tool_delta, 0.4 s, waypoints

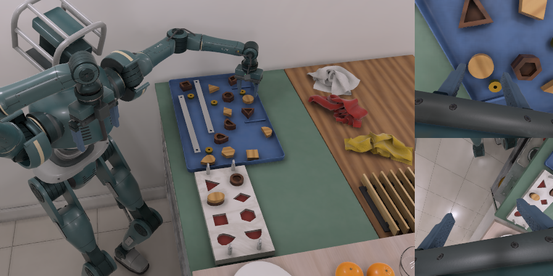R -283 797 874, 0 100 0, 61 0 79, 110. L 180 1183 1573, 0 100 -1, -92 0 39, 63. Base. Camera 1239, 0 68 73, 100 0 0

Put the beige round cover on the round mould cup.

R500500500 L499494506499499509500
